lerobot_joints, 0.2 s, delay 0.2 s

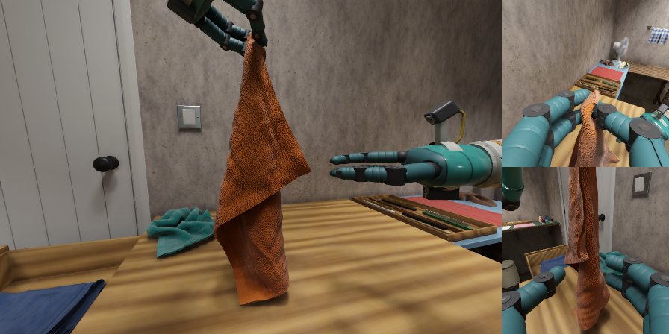R joints 15 46 4 115 112 -54 38, 445 -182 1056, 41 91 -10, 91 -41 1, 44, tips 0 -31 145, 12 30 146, -12 30 147. L joints 78 43 -30 111 66 -56 112, 512 -49 1269, 53 -81 -26, -84 -54 -1, 0, tips 0 9 145, 12 -2 147, -12 0 147. Torso joints 484. Base. Head -6 9. Camera 201 -9 1100, 98 -10 -15, -10 -99 0
{"right_j1.pos": 15.4, "right_j2.pos": 46.1, "right_j3.pos": 4.1, "right_j4.pos": 114.6, "right_j5.pos": 112.1, "right_j6.pos": -53.7, "right_j7.pos": 38.2, "right_grip.pos": 35, "right_thumb_x.pos": 0.0, "right_thumb_y.pos": -31.2, "right_thumb_z.pos": 145.4, "right_index_x.pos": 11.5, "right_index_y.pos": 29.9, "right_index_z.pos": 146.2, "right_middle_x.pos": -11.5, "right_middle_y.pos": 30.2, "right_middle_z.pos": 146.8, "left_j1.pos": 77.6, "left_j2.pos": 43.0, "left_j3.pos": -30.4, "left_j4.pos": 111.0, "left_j5.pos": 65.6, "left_j6.pos": -55.9, "left_j7.pos": 112.1, "left_grip.pos": 0, "left_thumb_x.pos": 0.0, "left_thumb_y.pos": 9.0, "left_thumb_z.pos": 145.0, "left_index_x.pos": 11.5, "left_index_y.pos": -2.2, "left_index_z.pos": 146.5, "left_middle_x.pos": -11.5, "left_middle_y.pos": -0.5, "left_middle_z.pos": 146.5, "t1.pos": 484.3, "forward.pos": 0.0, "left.pos": 0.0, "turn_left.pos": 0.0, "pan.pos": -5.7, "tilt.pos": 8.7}

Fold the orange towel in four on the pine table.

{"right_j1.pos": 15.4, "right_j2.pos": 46.1, "right_j3.pos": 4.0, "right_j4.pos": 114.6, "right_j5.pos": 112.0, "right_j6.pos": -53.7, "right_j7.pos": 38.2, "right_grip.pos": 35, "right_thumb_x.pos": 0.0, "right_thumb_y.pos": -31.4, "right_thumb_z.pos": 145.4, "right_index_x.pos": 11.5, "right_index_y.pos": 30.1, "right_index_z.pos": 146.2, "right_middle_x.pos": -11.5, "right_middle_y.pos": 30.4, "right_middle_z.pos": 146.8, "left_j1.pos": 77.6, "left_j2.pos": 43.0, "left_j3.pos": -30.4, "left_j4.pos": 111.0, "left_j5.pos": 65.6, "left_j6.pos": -55.9, "left_j7.pos": 112.1, "left_grip.pos": 0, "left_thumb_x.pos": 0.0, "left_thumb_y.pos": -17.1, "left_thumb_z.pos": 129.5, "left_index_x.pos": 11.5, "left_index_y.pos": 19.1, "left_index_z.pos": 133.9, "left_middle_x.pos": -11.5, "left_middle_y.pos": 20.7, "left_middle_z.pos": 133.6, "t1.pos": 484.3, "forward.pos": 0.0, "left.pos": -0.1, "turn_left.pos": 0.0, "pan.pos": -5.7, "tilt.pos": 8.7}
